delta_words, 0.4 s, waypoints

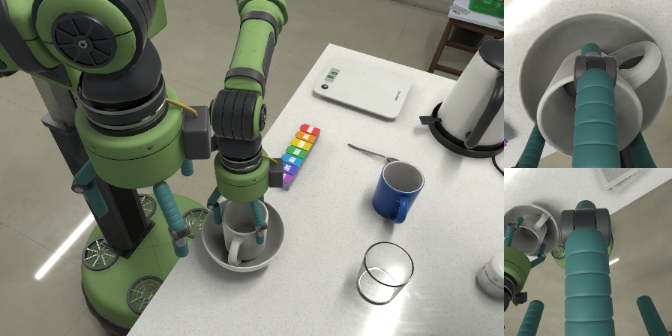R -95 372 247, 0 100 0, -46 0 -89, 102. L -2 620 394, 5 99 -10, -52 -6 -85, 84. Camera 714, 1 77 64, 100 -1 0

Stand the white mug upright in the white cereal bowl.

R right 0 open 1 L left 1 up 4 away 1 open 8
